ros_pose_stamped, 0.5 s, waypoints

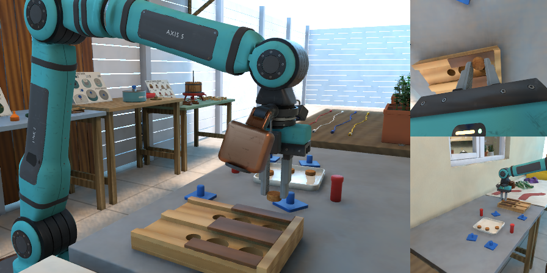R 702 174 87, 0 1 -100, 96 27 0, 25. Camera 1029 -352 304, -68 71 -19, 72 69 0
pose: {position: {x: 0.7024, y: 0.1741, z: 0.0867}, orientation: {x: -0.606, y: -0.796, z: -0.003, w: 0.003}}
gripper: {position: 0.0250}

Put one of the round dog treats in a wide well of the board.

pose: {position: {x: 0.7209, y: 0.1364, z: 0.0739}, orientation: {x: -0.618, y: -0.786, z: 0.001, w: 0.003}}
gripper: {position: 0.0235}
